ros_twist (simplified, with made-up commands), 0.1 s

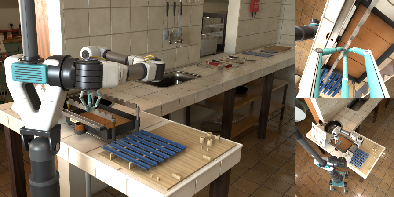R 449 -34 138, -4 2 -100, 87 -50 -5, 1, tips 0 -11 199, 2 4 197, -3 4 197. Base. Camera -1115 -669 743, 93 20 -31, 21 -98 2

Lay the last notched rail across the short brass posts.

twist: {linear: {x: 0.000, y: 0.000, z: 0.000}, angular: {x: 0.00, y: 0.00, z: 0.00}}
gripper: {position: 0.000}
thumb: {thumb_x: 0.000, thumb_y: -0.100, thumb_z: 0.030}
index: {index_x: 0.070, index_y: 0.060, index_z: 0.050}
middle: {middle_x: -0.080, middle_y: 0.060, middle_z: 0.050}
cmd_vel: {linear: {x: 0.000, y: 0.000}, angular: {z: 0.00}}
